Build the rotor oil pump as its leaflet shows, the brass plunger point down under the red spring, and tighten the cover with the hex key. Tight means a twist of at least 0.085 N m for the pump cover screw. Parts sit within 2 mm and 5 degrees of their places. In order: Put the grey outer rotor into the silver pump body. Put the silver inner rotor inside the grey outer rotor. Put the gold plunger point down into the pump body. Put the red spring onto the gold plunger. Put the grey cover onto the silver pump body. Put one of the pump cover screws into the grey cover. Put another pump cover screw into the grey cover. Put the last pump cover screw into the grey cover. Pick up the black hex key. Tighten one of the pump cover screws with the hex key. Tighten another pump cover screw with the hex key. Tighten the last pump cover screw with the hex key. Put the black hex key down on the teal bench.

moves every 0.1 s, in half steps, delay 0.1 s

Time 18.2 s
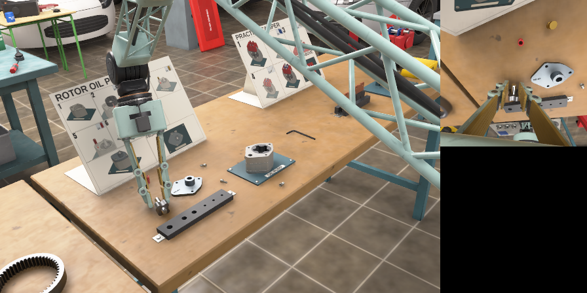C528 R448653475516591461593500536030e487501434

R500500500499500502470
hold
hold
hold
hold
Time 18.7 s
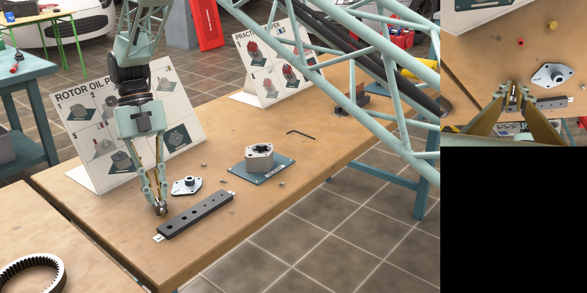C528 R448653475515591460593500536012e487501434

hold
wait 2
R502486501502504494500
R503472503502510488500
R507472505505518476500
R508482507506526466500
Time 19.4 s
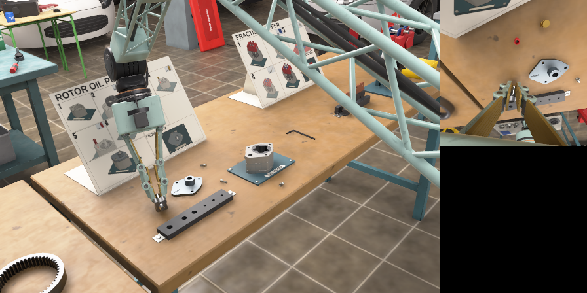C528 R449649476519590461596491528012e486500433

R511486506510534455500
R513484505515538448500
R511482504521538448500
R512476502526536448500
R509472499530536447500
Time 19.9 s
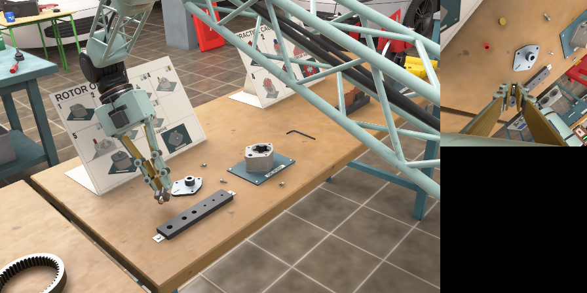C528 R453644477543583464586450488012e477509430

R507470498535536447500
R505468493540534449500
R502466490544532450500
R499464487548530451500
R495466485551530453500
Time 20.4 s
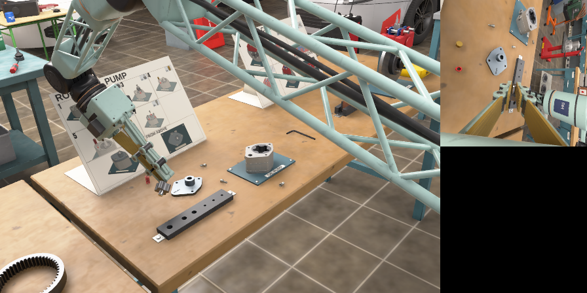C528 R454635476567570476547435440012e466514423

R492468480555528454500
R491476478558526458500
R488498474561524461500
R487522472564522464500
R488544474560518469500
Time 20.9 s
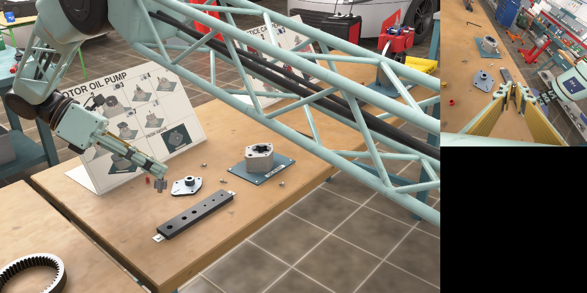C528 R451632470585552491507472404012e453522413

R489556477549514476500
R493548485533508485500
R497532490520504492500
R500514496
hold
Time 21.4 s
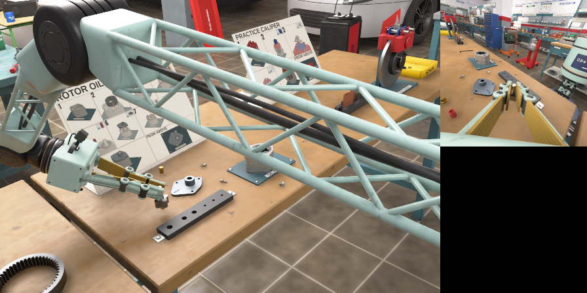C528 R449643466591542498498500400012e446536409

hold
hold
hold
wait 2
R500504500
R500510500502500501500
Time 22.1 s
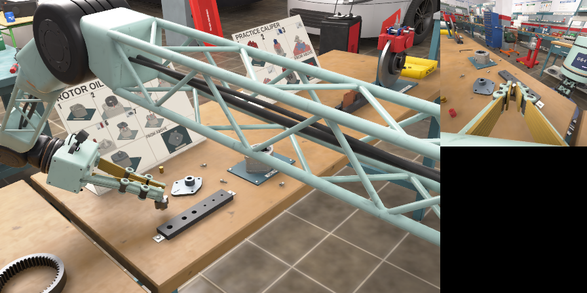C528 R449643466590543498498500400012e447535410

R500512500
R500510500
R500508500499500502500
R500506500
hold
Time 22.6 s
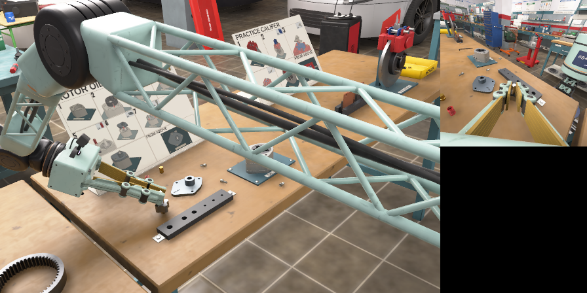C528 R450646466590543498498500400012e447537410

hold
R500502500500500500520
hold
hold
hold
hold
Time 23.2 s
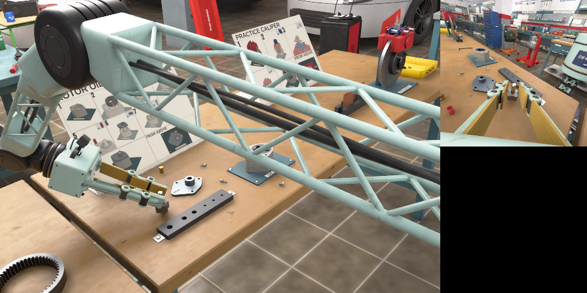C528 R450646466590543498498500400032e447537410

hold
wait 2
R485488499
R474476501499500502500
R470470502498502510500
R478470502497502520500
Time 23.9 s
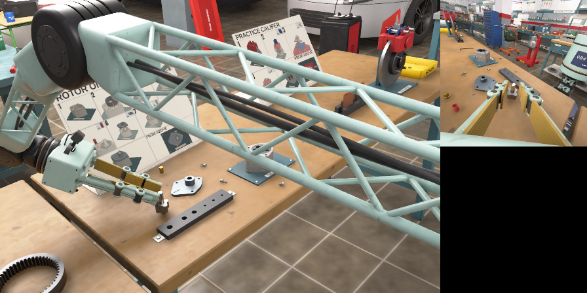C528 R445642466589546497497499400032e446535409

R493476502495504532500
R506482502494508540500
R512486502495510547500
R512486502498514551500
R513484500500516553500
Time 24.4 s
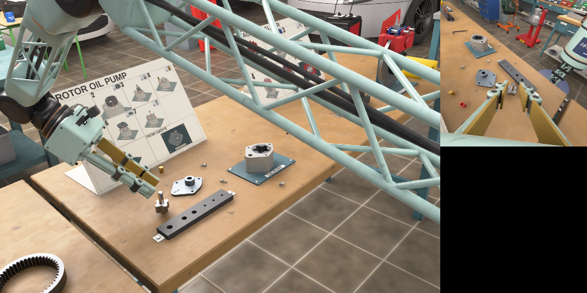C528 R446637466568573491492495400032e459505411

R514486503503518555500
R516484502508520554500
R517484500510522555500
R518488498513524556500
R518492498516526550500
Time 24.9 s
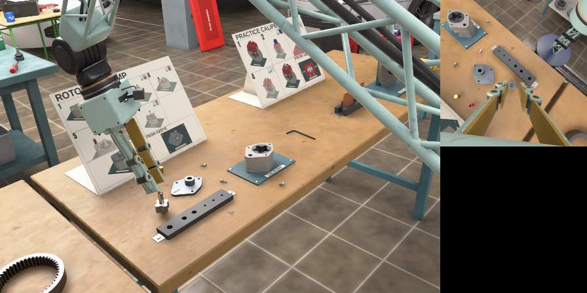C528 R451634466521597492475497403032e484470411

R515496499516524542500
R511506500514520531500
R509510499509512521500
R504508500505506510500
hold
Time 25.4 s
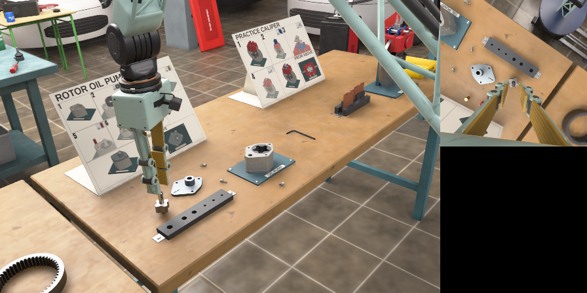C528 R453636466500600501464501407032e496458409

hold
hold
hold
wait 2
R500506500
R500514500
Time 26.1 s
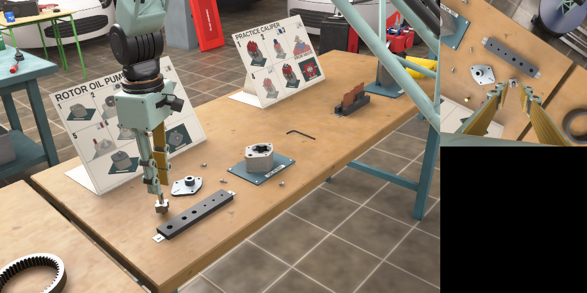C528 R453636466500600500464500407032e496458409

R500524500
R500530500
R500526500
R500518500
hold
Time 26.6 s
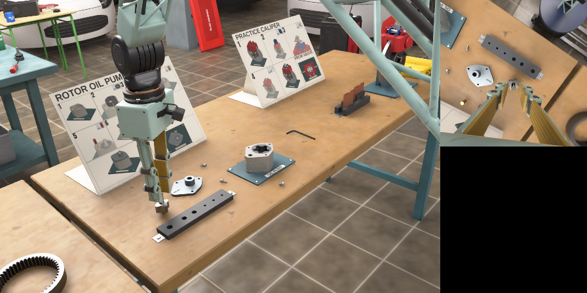C528 R453642466500600500464500407032e494462411

hold
hold
R500500500500500500468
hold
hold
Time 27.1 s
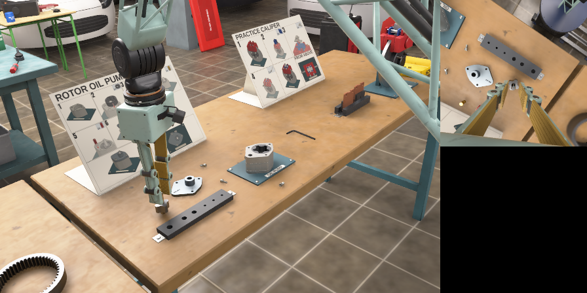C528 R453643466500600500464500407026e494462412

hold
hold
hold
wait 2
R508482507
R520466516
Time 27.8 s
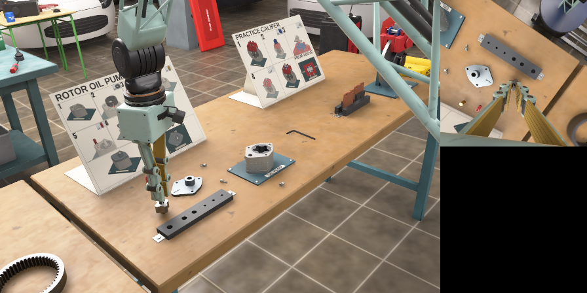C528 R453643466500600500464500407012e495461411

R542458530
R560464546
R577470558
R587474566
R591478570
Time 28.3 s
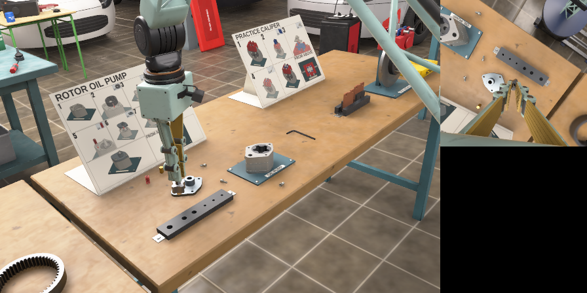C528 R468633477499600500464499407012e509456416

R593476571
R593478571
R593478571503498499500
R593478571
R591476570
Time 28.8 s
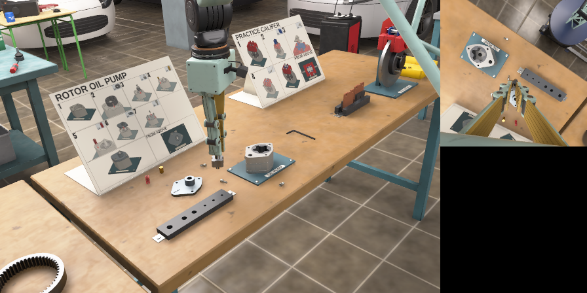C528 R494627497499600499465499406012e527456424

R590478567501500496500
R587482566
R573496557
R557512542
R535520526
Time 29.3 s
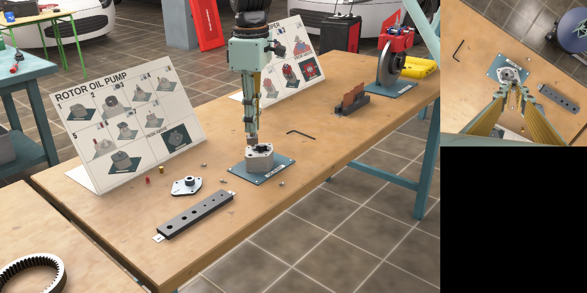C528 R518624515499600499465498406012e541460432

R519518513
R505510504
hold
hold
hold
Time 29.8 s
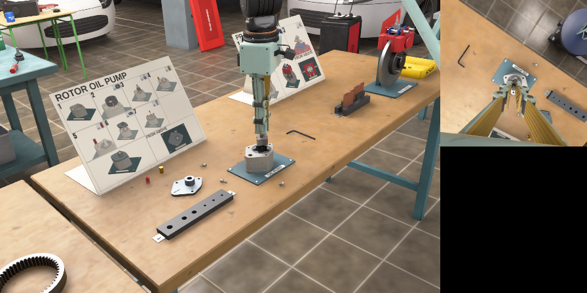C528 R520627517500600500465500406012e541461433

hold
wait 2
R500508500
R500514500
R499518502
R500516500
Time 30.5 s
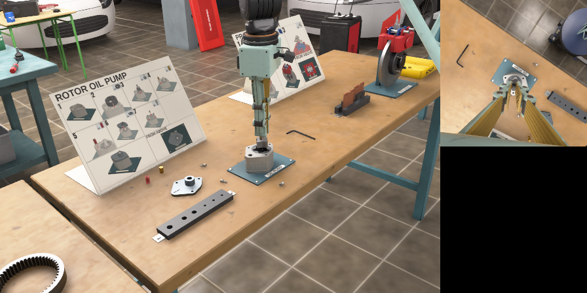C528 R520630517500600500465500406012e541463435

R500516500
R500516500502502501500
R499518502
R500520500
R500518500
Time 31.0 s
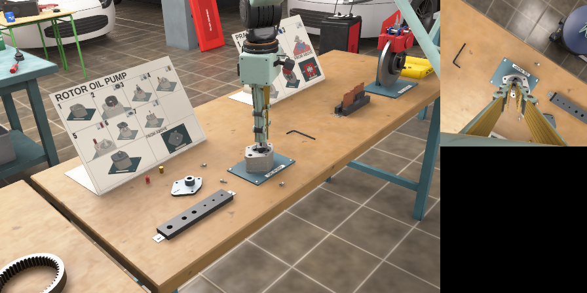C528 R520634517500600500464500407012e540465437

R500514500
hold
hold
R500502500500500500514
hold
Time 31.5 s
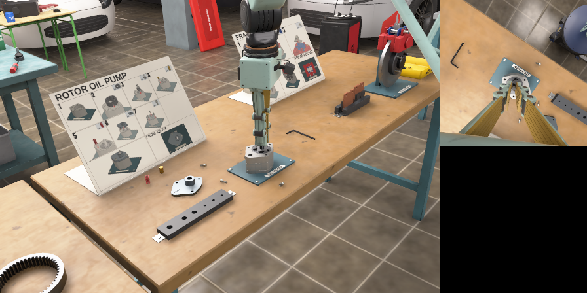C528 R520636517500600500464500407012e540466437

hold
hold
hold
hold
R498484499
R496462499
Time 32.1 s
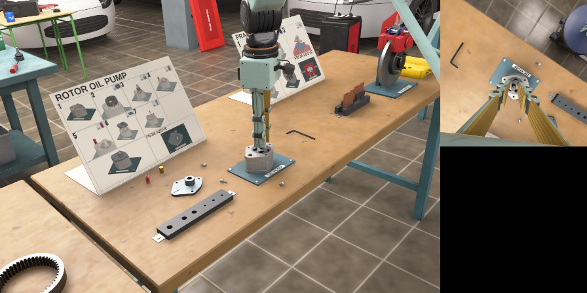C528 R520635517500600500464500407026e540466437

R488434498500498500500
R475418499498496499504
R448426498498492499500
R424454498498490499500
R403496498498488499500
